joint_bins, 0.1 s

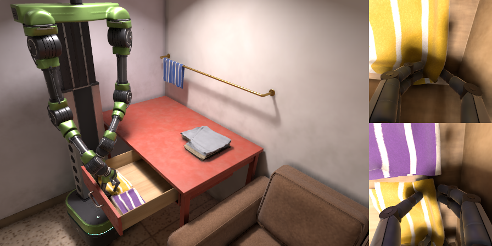R joints -3 -4 63 46 -60 78, 382 -137 659, 0 0 -100, -15 -99 1, 29, tips 0 -23 145, 12 23 147, -12 22 147. L joints -60 0 60 44 -35 110, 229 -116 659, 0 1 -100, -15 -99 -1, 29, tips 0 23 145, 12 -22 147, -12 -22 147. Torso joints 722. Base. Camera 1439 -713 1747, -58 67 -47, 74 67 4

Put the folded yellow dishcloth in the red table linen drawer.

128 128 128 128 128 128 58 128 128 128 128 128 128 128 128 128 128 129 127 128 129 128 58 128 128 128 128 128 128 128 128 128 128 128 128 128
